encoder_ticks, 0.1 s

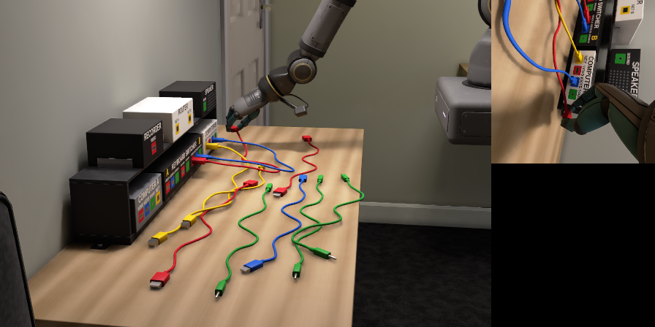R joints 17 58 1 93 -29 -26 -40, 622 -133 809, 45 -50 -74, 75 66 0, 7, tips 12 26 104, 13 54 106, 6 38 53. Torso joints 580. Base. Camera 320 1387 1165, 17 -95 -28, -98 -18 -1
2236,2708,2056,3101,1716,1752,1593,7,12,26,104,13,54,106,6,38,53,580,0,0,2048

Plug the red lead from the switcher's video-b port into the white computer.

2328,2637,2084,3241,1605,1677,1580,0,14,36,101,15,43,103,6,38,52,580,0,0,2048
